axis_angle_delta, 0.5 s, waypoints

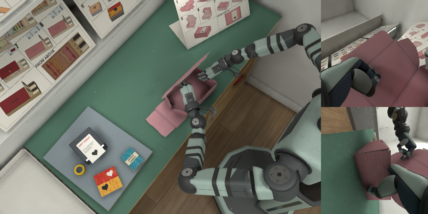R 565 -127 822, 57 22 -79, 8 94 32, 7, tips 10 27 104, 18 46 105, 4 48 104, -11 49 103. L 577 14 953, 70 -46 -55, -47 29 -83, 0, tips 18 -37 68, 15 -41 105, 5 -37 62, -9 -34 56. Base. Camera 238 537 2119, 28 -29 -92, -78 -62 -4

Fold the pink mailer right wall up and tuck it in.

right position: -0.1 -0.3 -1.9; rotation: -0.90 0.42 0.10 0.8; gripper: 0.0; thumb: 0.3 0.6 -0.1; index: 0.0 0.0 0.0; middle: 0.0 -0.1 0.0; ring: 0.0 -0.4 -0.1
left position: 9.0 -1.3 0.9; rotation: 0.54 0.84 0.09 10.4; thumb: 0.0 -0.1 0.0; index: 0.0 0.0 0.0; middle: 0.0 0.1 0.1; ring: 0.0 0.0 0.0
base: 0.0 0.0 0.0
